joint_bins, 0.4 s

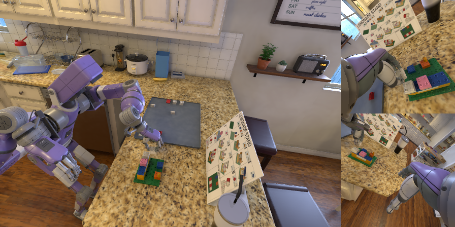R joints 140 81 -52 119 -84 108 -142, 382 -334 245, 0 0 -100, 100 0 0, 96, tips 15 -12 123, 21 106 124, 4 106 125, -13 107 122. L joints 141 10 -94 82 71 -91 88, 600 -30 111, 1 0 -100, -96 -30 -1, 25, tips 15 -27 124, 23 -67 125, 6 -67 125, -10 -43 56. Torso joints 340. Base. Camera 811 -610 782, -18 79 -58, 96 27 8

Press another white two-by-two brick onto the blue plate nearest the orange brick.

128 128 128 128 128 128 128 255 128 128 128 128 128 128 128 128 128 128 128 128 124 91 136 101 124 133 118 27 128 128 128 128 128 128 128 128 128 128 128 128 128 128 128 128
